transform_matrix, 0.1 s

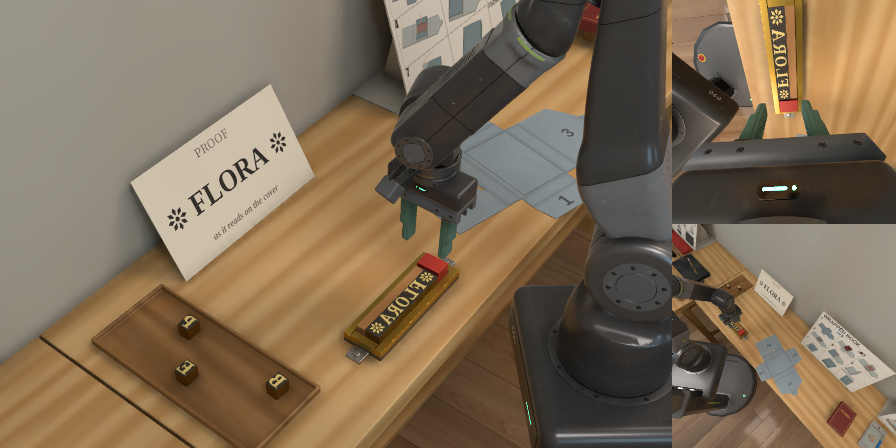R 288 -160 932, 1 0 -100, 78 -62 1, 48. Camera 412 769 1830, 0 -73 -68, -100 1 -1
matrix: 0.623 0.782 0.006 0.288 0.782 -0.623 -0.004 -0.160 0.001 0.007 -1.000 0.932; gripper: 0.048

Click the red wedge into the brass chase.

matrix: 0.623 0.782 0.004 0.293 0.782 -0.623 0.002 -0.148 0.004 0.002 -1.000 0.950
